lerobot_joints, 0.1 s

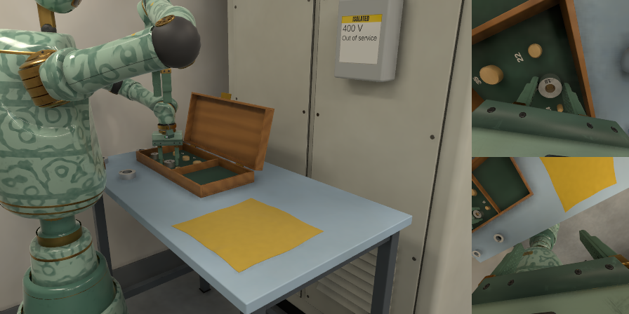R joints 112 45 -75 131 -108 127 -135, 308 -163 340, 0 0 -100, 0 -100 0, 110. L joints 72 51 -93 113 -139 91 -71, 396 223 23, -1 -1 -100, -95 32 0, 47. Torso joints 370. Base. Camera 103 -1169 489, 36 88 -30, 92 -38 -1
{"right_j1.pos": 112.1, "right_j2.pos": 44.9, "right_j3.pos": -75.0, "right_j4.pos": 130.7, "right_j5.pos": -108.3, "right_j6.pos": 127.3, "right_j7.pos": -135.1, "right_grip.pos": 100, "left_j1.pos": 71.7, "left_j2.pos": 50.6, "left_j3.pos": -93.0, "left_j4.pos": 112.5, "left_j5.pos": -139.2, "left_j6.pos": 91.0, "left_j7.pos": -70.7, "left_grip.pos": 43, "t1.pos": 370.4, "forward.pos": 0.0, "left.pos": 0.0, "turn_left.pos": 0.0}

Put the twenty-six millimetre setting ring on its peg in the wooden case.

{"right_j1.pos": 112.1, "right_j2.pos": 44.9, "right_j3.pos": -75.0, "right_j4.pos": 130.7, "right_j5.pos": -108.3, "right_j6.pos": 127.3, "right_j7.pos": -135.1, "right_grip.pos": 100, "left_j1.pos": 72.2, "left_j2.pos": 51.0, "left_j3.pos": -92.9, "left_j4.pos": 113.0, "left_j5.pos": -138.9, "left_j6.pos": 91.4, "left_j7.pos": -70.9, "left_grip.pos": 50, "t1.pos": 370.4, "forward.pos": 0.1, "left.pos": 0.0, "turn_left.pos": 0.0}
